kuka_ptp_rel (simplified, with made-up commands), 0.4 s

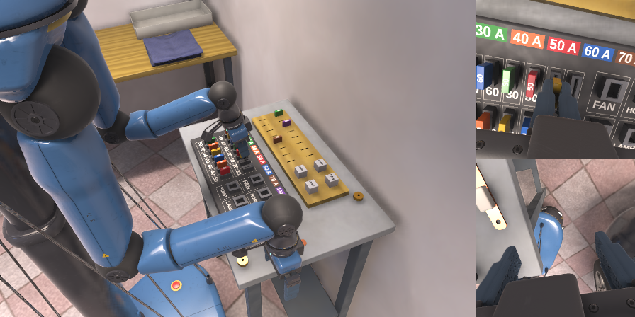R joints 14 -9 117 0 -107 -14, 363 -284 66, 0 0 -100, 0 -100 0, 94. L joints -17 -5 115 -3 -98 16, 429 124 84, 21 0 -98, 0 -100 0, 8. Torso joints 790. Base. Camera 188 -635 806, 20 70 -69, 94 -34 -7

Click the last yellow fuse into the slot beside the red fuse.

R: PTP_REL {A1 -0.01, A2 0.08, A3 -0.10, A4 0.00, A5 0.00, A6 0.01}
L: PTP_REL {A1 0.02, A2 -0.28, A3 -1.53, A4 0.02, A5 1.77, A6 0.09}
L: GRIP(0.3)
